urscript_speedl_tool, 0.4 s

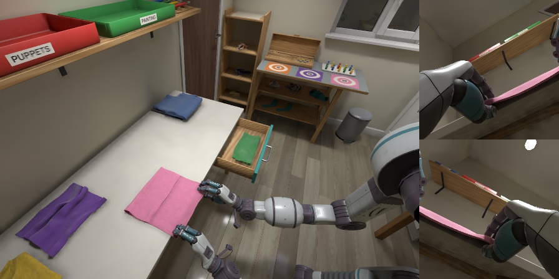R -5 854 541, -94 17 29, -15 -98 8, 17, tips 22 39 153, 30 76 155, 6 77 155. L -93 852 340, -85 18 49, 16 98 -7, 16, tips 22 -39 153, 30 -73 155, 6 -76 155. Base. Camera 1649, 3 68 73, 100 -4 0

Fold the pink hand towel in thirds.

speedl(in_tool([0.000, 0.012, -0.004, 0.00, 0.00, 0.00]), a=5) # right
rq_move(250) # right
set_thumb([0.000, 0.014, 0.000]) # right
set_index([0.000, -0.017, 0.000]) # right
set_middle([0.000, -0.017, 0.000]) # right
speedl(in_tool([0.000, -0.012, -0.004, 0.00, 0.00, 0.00]), a=5) # left
rq_move(255) # left
set_thumb([-0.001, -0.014, 0.001]) # left
set_index([0.000, 0.018, 0.000]) # left
set_middle([0.000, 0.017, 0.000]) # left
set_base([0.000, 0.000, 0.000])
